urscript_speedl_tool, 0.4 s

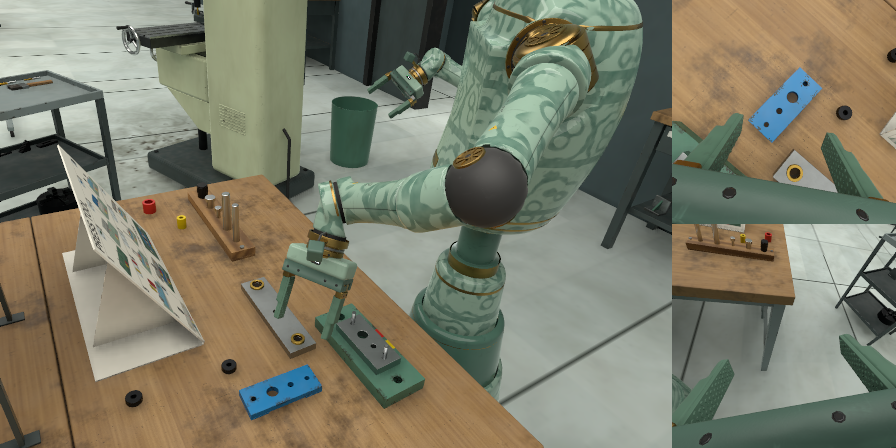R 181 461 1508, -78 57 -28, -54 -37 75, 110. L -9 570 614, -22 88 -43, -88 1 48, 82. Base. Camera 699, 4 52 85, 100 -8 0

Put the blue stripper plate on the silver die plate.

speedl(in_tool([0.000, 0.000, 0.000, 0.00, 0.00, 0.00]), a=5) # right
rq_move(0) # right
speedl(in_tool([0.000, 0.000, 0.000, 0.00, 0.00, 0.00]), a=5) # left
rq_move(65) # left
set_base([-0.035, 0.097, -0.251])
